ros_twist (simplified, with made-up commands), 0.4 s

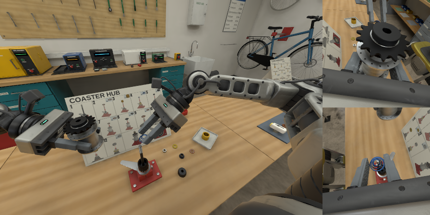R 337 -97 228, 2 76 -64, 100 -2 0, 30. L 391 43 235, -37 -85 -37, -92 40 0, 48. Base. Camera 119 -40 475, 74 -38 -56, -45 -89 0

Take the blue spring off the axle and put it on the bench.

right_twist: {linear: {x: -0.003, y: -0.161, z: -0.116}, angular: {x: 0.00, y: 0.00, z: 0.00}}
right_gripper: {position: 0.022}
left_twist: {linear: {x: 0.000, y: 0.000, z: 0.000}, angular: {x: 0.00, y: 0.00, z: 0.00}}
left_gripper: {position: 0.038}
cmd_vel: {linear: {x: 0.000, y: 0.000}, angular: {z: 0.000}}
